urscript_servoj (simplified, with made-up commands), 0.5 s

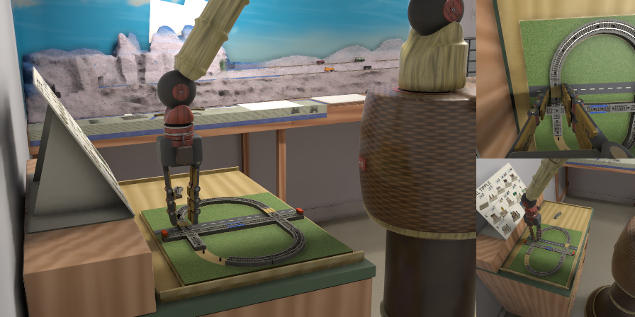R joints -16 43 34 69 0 34 -91, 660 182 54, 0 0 -100, -96 -29 0, 30. Torso joints 410. Base. Camera 595 1295 468, -5 -97 -25, -100 6 -3
servoj([-0.2793, 0.7521, 0.5924, 1.1987, 0.0019, 0.5883, -1.5924])
rq_move(196)
set_torso([0.410])
set_base([0.000, 0.000, 0.0000])

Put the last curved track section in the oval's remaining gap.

servoj([-0.1221, 0.6991, 0.5991, 1.2418, 0.0021, 0.5933, -1.6399])
rq_move(188)
